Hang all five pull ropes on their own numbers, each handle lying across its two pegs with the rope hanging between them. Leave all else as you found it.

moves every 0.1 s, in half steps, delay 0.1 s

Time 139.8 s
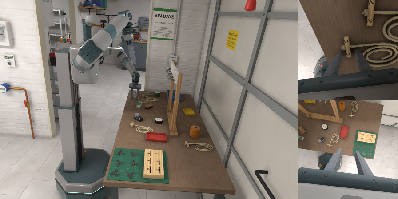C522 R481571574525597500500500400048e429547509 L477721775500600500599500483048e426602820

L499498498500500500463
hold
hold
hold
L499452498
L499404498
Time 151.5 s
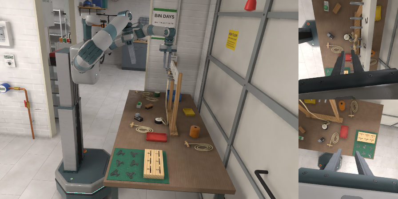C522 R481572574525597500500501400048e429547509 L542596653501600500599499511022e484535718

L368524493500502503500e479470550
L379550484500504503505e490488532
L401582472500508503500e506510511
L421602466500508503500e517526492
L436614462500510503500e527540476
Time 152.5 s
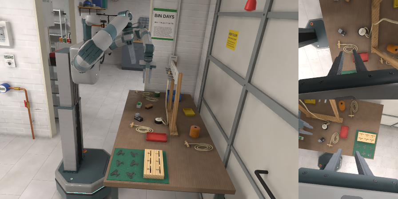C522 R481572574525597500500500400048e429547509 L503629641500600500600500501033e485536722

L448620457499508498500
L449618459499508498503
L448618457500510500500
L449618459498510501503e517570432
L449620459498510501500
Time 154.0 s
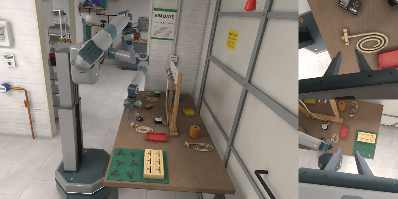C522 R481572574525597500500500400048e429547509 L479703620500600500599500486047e493592693

hold
hold
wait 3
L498496501
hold
hold
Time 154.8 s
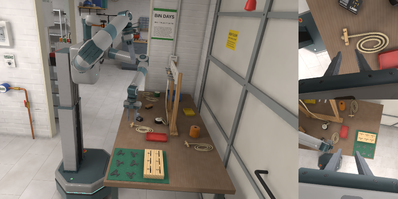C522 R481572574525597500500500400048e429547509 L479704620500600500599500486047e493594693

hold
L499530524
L497560544501500502500
L496578547e500564531
L498574532e494578528
L498558517
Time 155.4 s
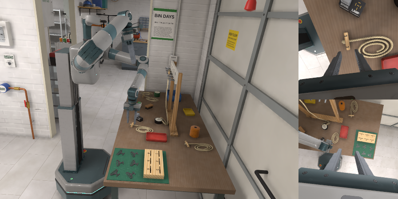C522 R481572574525597500500501400048e429547509 L479711624500600500599500486047e493600696

L498544507
L498526504
L498512501
hold
hold
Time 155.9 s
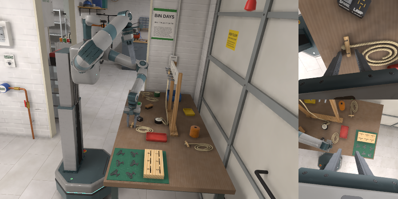C522 R481572574525597500500501400048e429547509 L479720626499600501599501486047e492609698

L497498503499500498460
L497498503499500498460
L498498501500500500460
L498498501500500500485
hold
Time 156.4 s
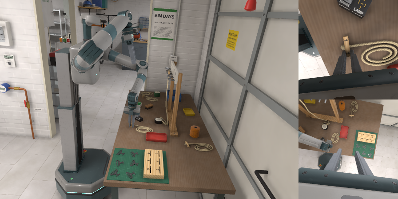C522 R481572574525597500500500400048e429547509 L479720626500600500599500486015e492609698

hold
L500452503
L501406504
L502370506
L503362507e516406523
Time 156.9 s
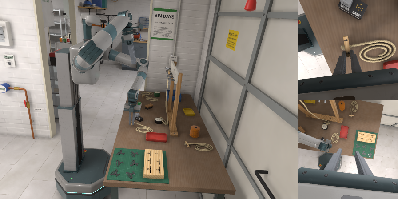C522 R481572574525597500500501400048e429547509 L480712626500600500599500486015e493605699

L506360508e512404521
Re500500500 L509360508500498500500e509402524
L510360510e504404525
L510360510501496502500e500406523
L510358510e497410525
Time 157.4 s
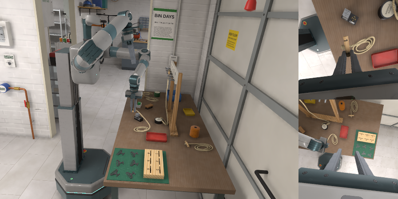C522 R481572574525597500500501400048e429547509 L482682628501600500599499486015e496584705

L510360510501496502500e494412528
L510360510e491416528
L510360510500498500500e488418523
L510360510500498500500e485420523
L510360510e482422522
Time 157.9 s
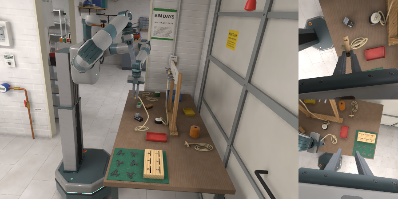C522 R481572574525597500500500400048e429547509 L484653629500600500599500489015e495565711

L510360510500496500500e479424519
L510360510e478426518
L510360510e476428514
L512360511500498500500e474432513
L510360510e472434507
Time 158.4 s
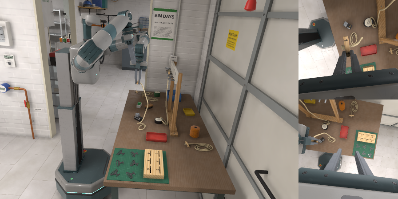C522 R481572574525597500500500400048e429547509 L487626631500600499600500491015e490548716

L510360510500496500500e471436505
L510360512e470438504
L512362518e469442507
L518366535500498500500e470446514
L523374551500496500500e472452525
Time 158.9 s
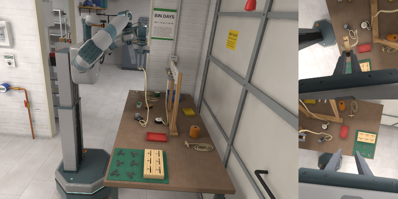C522 R481572574525597500500500400048e429547509 L490594633500600499600500493015e484534718

L529392574e476464547
L535412595502496499500e482476563
L540440614e487492580
L542462625500496500500e492504592
L543482633e492516599
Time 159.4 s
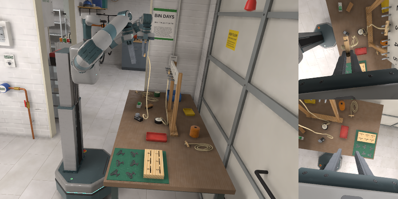C522 R481572574525597500500501400048e429547509 L497576648500600499600500495015e479526730

L542496635e491522600
L543506633503498500500e483516596
L546510630e475508590
L553520619502496499500e480514578
L561530608e492528566
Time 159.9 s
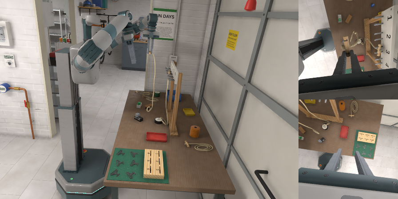C522 R481572574525597500500501400048e429547509 L507575675499600499600501497015e476529751

L570546587e506542546
L577558567e517548525
L580570541e527550504
L576570524e529546492
L552552510
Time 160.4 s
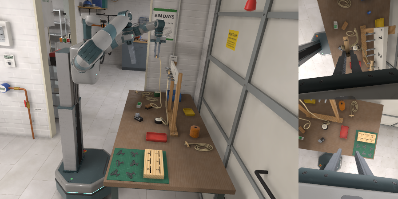C522 R481572574525597500500500400048e429547509 L524586693499600499600501498015e476537761

hold
hold
hold
hold
hold
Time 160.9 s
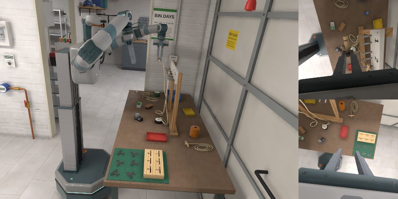C522 R481572574525597500500500400048e429547509 L529591693500600500600500498015e479541760

hold
hold
hold
hold
hold
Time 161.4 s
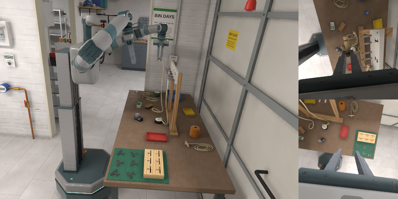C522 R481572574525597500500501400048e429547509 L529591693500600500600500498015e479541760

hold
hold
hold
hold
hold
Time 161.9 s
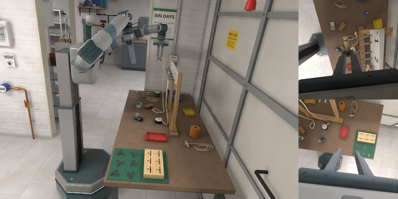C522 R481572574525597500500500400048e429547509 L529591693500600500600500498015e479541760

hold
hold
hold
hold
hold
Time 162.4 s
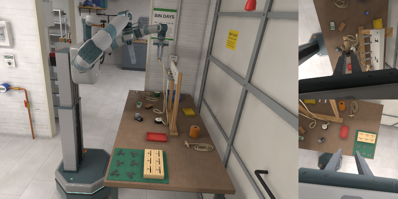C522 R481572574525597500500500400048e429547509 L529591693500600500600500498015e479541760

hold
hold
hold
hold
hold
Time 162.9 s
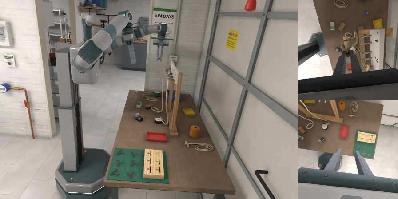C522 R481572574525597500500500400048e429547509 L529591693500600500600500498015e479541760

L531522500500486500500
L564546500500474500500
L587564499500476500500
L590564500502486499500
L574554502e529532456
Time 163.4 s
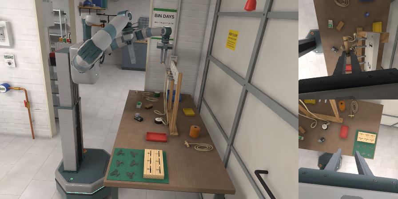C522 R481572574525597500500500400048e429547509 L540599693499600500600501509015e482545756

L554540503
L531528503
L515520503
L505512503
L501508502500500500510
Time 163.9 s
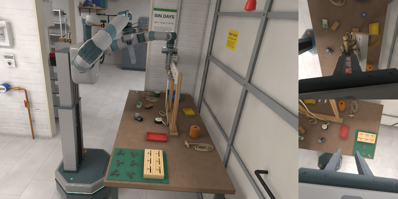C522 R481572574525597500500500400048e429547509 L549607693500600500599500511015e487550750

L498504501500500500507
hold
hold
hold
hold
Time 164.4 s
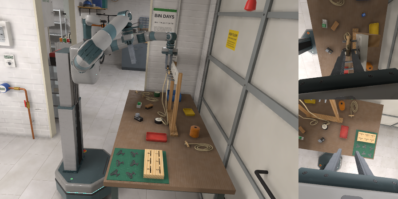C522 R481572574525597500500500400048e429547509 L549607693500600501599500511022e487551750

hold
hold
hold
hold
hold
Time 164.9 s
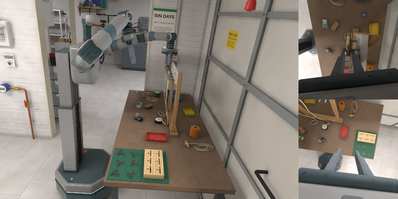C522 R481572574525597500500500400048e429547509 L549607693500600501599500511022e487551749

hold
hold
hold
hold
hold
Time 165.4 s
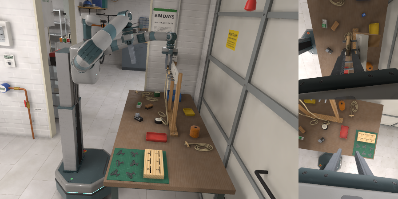C522 R481572574525597500500500400048e429547509 L549607693500600501599500511022e487551749

hold
hold
L498490501
L497474503
L491444502
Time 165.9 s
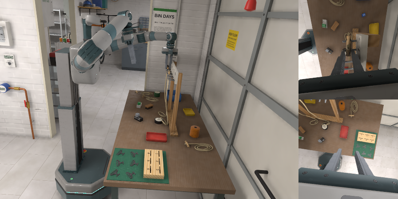C522 R481572574525597500500500400048e429547509 L550607692500600501599500510022e487551749

L477422503
L438430503e476460522
L399454505e466464553
L371480509e459474577
L363500518498502501503e458488585
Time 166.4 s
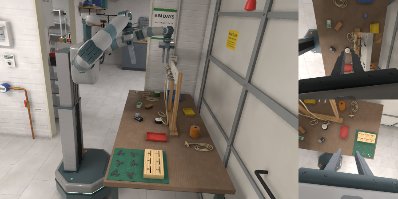C522 R481572574525597500500501400048e429547509 L542595692500600501599500510022e483544753

L376526538498510501500e460510591
L397552560500518503503e463532597
L429576581500526503500e465550597
L454592593500530503503e467564596
L472600599500532503500e466572592
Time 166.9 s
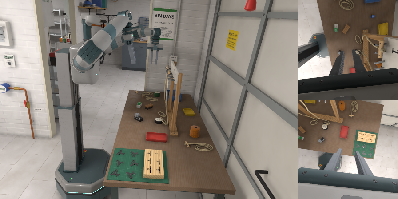C522 R481572574525597501500501400048e429547509 L518603703501600501600499500031e474545773

L479602602498532501504e462574587
L480600603498532501500e457574584
L481598600498532501503e453572579
L481598600500532500500e451564570
L481600600500532500504
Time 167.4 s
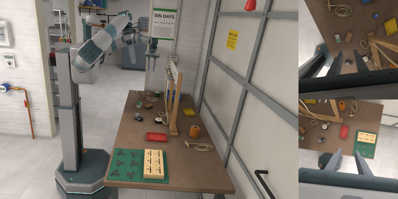C522 R481572574525597500500501400048e429547509 L514623722500600499598500478038e465560792

L482600602502532499500
L484600601500532500503
L484600601500532500500
L484598601500532500503
L482598602502532499500
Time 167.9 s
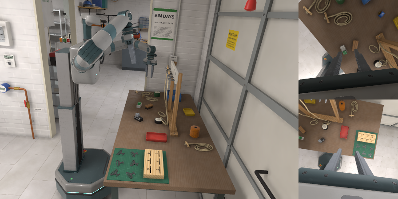C522 R481572574525597500500500400048e429547509 L511646745500600499589500454048e453574806

L481594595502530499500e448542537
Re506502501 L486566568502522499500e463524525
hold
L496510511
hold
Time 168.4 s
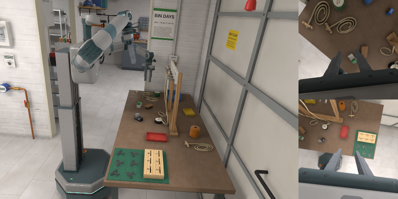C522 R481572575525597500500500400048e429547509 L509661760500600499580500440048e443581814

hold
hold
hold
hold
L497498497
hold
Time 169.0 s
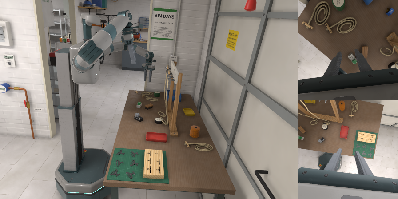C522 R481571574525597500500500400048e429547509 L509661760500600500580500440048e443581814

hold
hold
hold
B502499504
B510494516
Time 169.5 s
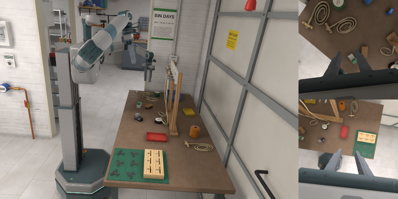C522 R481572574525597500500500400048e429547509 L509661760500600500580500440048e443581814

B520489533
B529484548
B535481558
B538480564
B538481564
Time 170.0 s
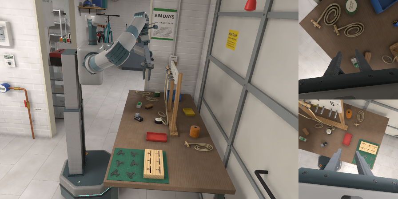C522 R509572586524597504516501401048e462547512 L505662774500600500589500454048e434581815

B535482558
B528485548
B519490533
B509495516
hold
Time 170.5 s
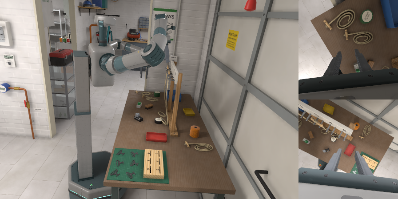C522 R535572603523597508533500405048e506547524 L499662788500600500595500470048e419581817

hold
hold
hold
hold
hold
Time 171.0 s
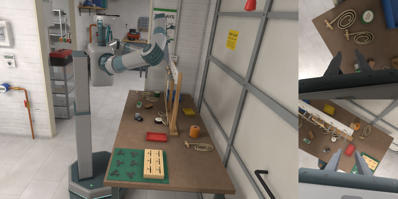C522 R534571604523597509533500406048e508547525 L497661788500600500595500470048e418581817

hold
hold
hold
hold
hold
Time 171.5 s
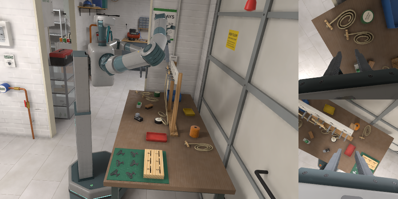C522 R534571604523597509533500406048e508547525 L498661788500600500595500470048e418581817

L502542499
L500582497
L500616497500502500500
L500624497
L500624497e528546493
